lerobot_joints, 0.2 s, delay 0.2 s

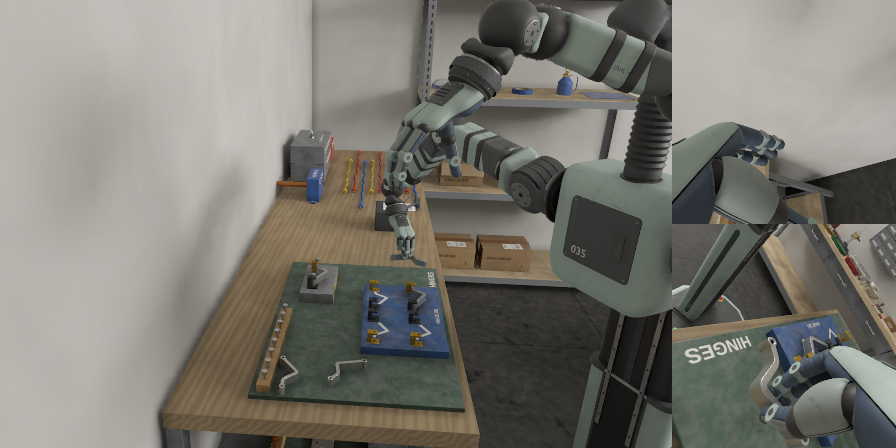R joints 160 72 -76 68 -43 -70 -131, 148 -602 939, 0 -1 -100, 17 99 -1, 3, tips 13 32 105, 20 48 105, 5 47 106, -8 36 47. L joints 156 -9 28 54 42 -60 -17, 567 58 1415, 0 0 -100, -100 0 0, 81, tips 13 10 103, 18 -89 104, 3 -89 105, -11 -90 102. Torso joints 827. Base. Camera 952 604 1613, -40 -84 -38, -90 43 2
{"right_j1.pos": 160.5, "right_j2.pos": 72.1, "right_j3.pos": -75.8, "right_j4.pos": 67.9, "right_j5.pos": -43.3, "right_j6.pos": -70.2, "right_j7.pos": -130.9, "right_grip.pos": 3, "right_thumb_x.pos": 13.0, "right_thumb_y.pos": 32.1, "right_thumb_z.pos": 105.1, "right_index_x.pos": 19.9, "right_index_y.pos": 47.8, "right_index_z.pos": 105.4, "right_middle_x.pos": 4.9, "right_middle_y.pos": 46.9, "right_middle_z.pos": 106.1, "right_ring_x.pos": -8.3, "right_ring_y.pos": 35.7, "right_ring_z.pos": 46.8, "left_j1.pos": 156.4, "left_j2.pos": -8.8, "left_j3.pos": 27.6, "left_j4.pos": 54.1, "left_j5.pos": 42.3, "left_j6.pos": -60.0, "left_j7.pos": -16.7, "left_grip.pos": 100, "left_thumb_x.pos": 12.6, "left_thumb_y.pos": 10.3, "left_thumb_z.pos": 103.3, "left_index_x.pos": 17.7, "left_index_y.pos": -89.0, "left_index_z.pos": 104.3, "left_middle_x.pos": 3.3, "left_middle_y.pos": -89.5, "left_middle_z.pos": 105.3, "left_ring_x.pos": -10.6, "left_ring_y.pos": -90.1, "left_ring_z.pos": 102.1, "t1.pos": 827.0, "forward.pos": 0.0, "left.pos": 0.0, "turn_left.pos": 0.0}

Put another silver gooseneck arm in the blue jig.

{"right_j1.pos": 154.1, "right_j2.pos": 61.7, "right_j3.pos": -74.2, "right_j4.pos": 88.1, "right_j5.pos": -51.1, "right_j6.pos": -50.3, "right_j7.pos": -115.0, "right_grip.pos": 0, "right_thumb_x.pos": 13.8, "right_thumb_y.pos": 43.6, "right_thumb_z.pos": 101.2, "right_index_x.pos": 19.0, "right_index_y.pos": 43.2, "right_index_z.pos": 104.0, "right_middle_x.pos": 4.5, "right_middle_y.pos": 40.6, "right_middle_z.pos": 103.0, "right_ring_x.pos": -8.3, "right_ring_y.pos": 35.7, "right_ring_z.pos": 46.7, "left_j1.pos": 156.3, "left_j2.pos": -9.0, "left_j3.pos": 27.5, "left_j4.pos": 53.8, "left_j5.pos": 42.3, "left_j6.pos": -60.2, "left_j7.pos": -16.7, "left_grip.pos": 100, "left_thumb_x.pos": 12.6, "left_thumb_y.pos": 10.3, "left_thumb_z.pos": 103.3, "left_index_x.pos": 17.8, "left_index_y.pos": -89.0, "left_index_z.pos": 104.3, "left_middle_x.pos": 3.3, "left_middle_y.pos": -89.5, "left_middle_z.pos": 105.3, "left_ring_x.pos": -10.6, "left_ring_y.pos": -90.1, "left_ring_z.pos": 102.1, "t1.pos": 826.2, "forward.pos": -0.3, "left.pos": -0.1, "turn_left.pos": 0.0}
